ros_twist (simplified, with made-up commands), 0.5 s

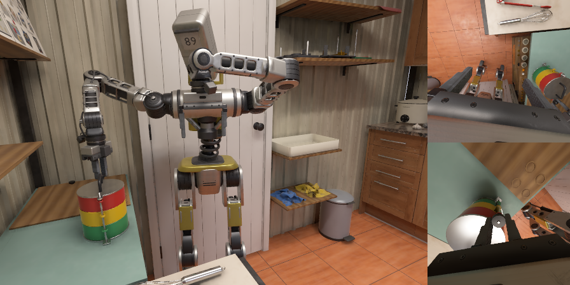R 216 -423 183, 0 0 -100, -95 31 0, 27. L 403 -32 364, 0 0 -100, 0 -100 0, 110. Base. Camera 1109 -59 503, -97 8 -23, 9 100 -3

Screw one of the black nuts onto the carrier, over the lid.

right_twist: {linear: {x: 0.000, y: 0.000, z: 0.000}, angular: {x: 0.00, y: 0.00, z: -1.20}}
right_gripper: {position: 0.037}
left_twist: {linear: {x: 0.000, y: 0.000, z: 0.000}, angular: {x: 0.00, y: 0.00, z: 0.00}}
left_gripper: {position: 0.110}
cmd_vel: {linear: {x: 0.000, y: 0.000}, angular: {z: 0.000}}
